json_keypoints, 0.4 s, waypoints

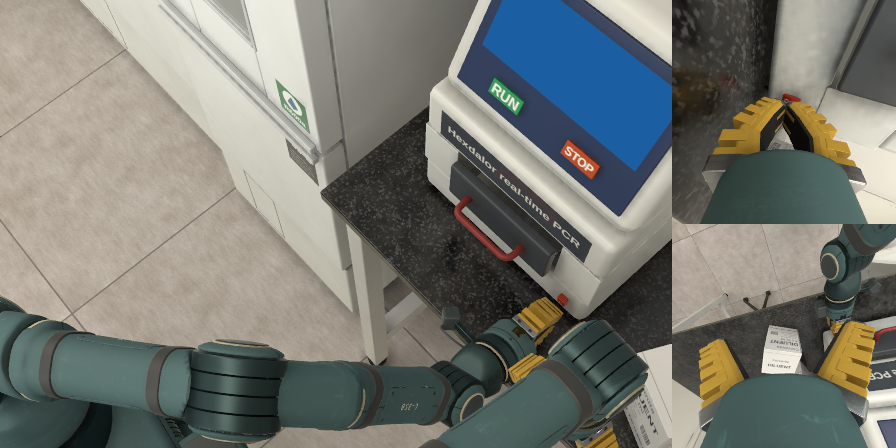R 561 -285 1148, 0 0 -100, 0 100 0, 87. L 694 -141 931, 94 12 -31, 31 5 95, 0. Camera 294 -376 2127, 18 39 -90, 83 -56 -8
{"right": {"points": [560.7, -285.3, 1268.1, 560.8, -338.8, 1148.1, 560.7, -231.8, 1148.1]}, "left": {"points": [580.8, -155.6, 969.0, 696.9, -140.3, 940.9, 690.7, -141.4, 921.9]}}

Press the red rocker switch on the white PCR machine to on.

{"right": {"points": [560.5, -285.0, 1268.4, 560.5, -338.4, 1148.3, 560.5, -231.5, 1148.4]}, "left": {"points": [603.6, -151.1, 966.0, 720.6, -137.9, 940.6, 714.7, -138.6, 921.3]}}
